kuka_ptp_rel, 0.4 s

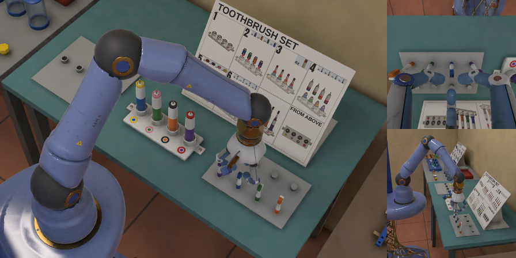R joints 6 30 -39 106 23 52 -116, 411 -267 947, 0 0 -100, 50 86 0, 26, tips 0 -21 132, 18 10 133, -18 11 133. Torso joints 530. Base. Camera -285 -560 2186, 48 31 -82, 58 -81 4

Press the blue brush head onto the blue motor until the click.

PTP_REL {A1 1.77, A2 4.89, A3 2.26, A4 2.11, A5 4.84, A6 -5.91, A7 -3.72}
GRIP(26.2)
